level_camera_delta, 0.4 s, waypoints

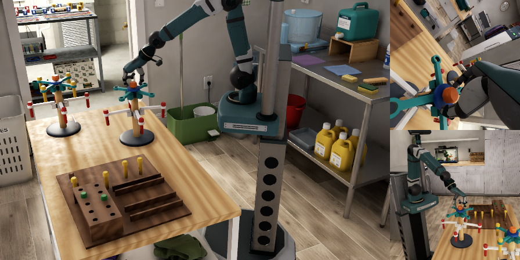R -283 690 1807, -7 96 26, -96 1 -28, 31, tips 15 14 125, 15 76 125, 6 43 74. Base. Camera 978, 0 46 89, 100 0 0

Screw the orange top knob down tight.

R500500500500500500490t500507500i500492500m500500500 B500500500
